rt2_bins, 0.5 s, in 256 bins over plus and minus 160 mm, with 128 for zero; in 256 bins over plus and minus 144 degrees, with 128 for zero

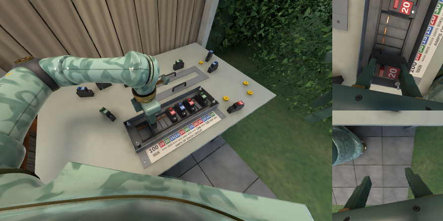R 391 -401 213, 0 0 -100, 80 -60 0, 66. L 353 111 112, -1 2 -100, -77 -64 -1, 43. Base. Head 9 56. Camera 140 11 490, 55 9 -83, 15 -99 0

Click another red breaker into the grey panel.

0 128 128 128 128 128 128 101 128 127 93 128 128 128 183 128 128 128 128 128
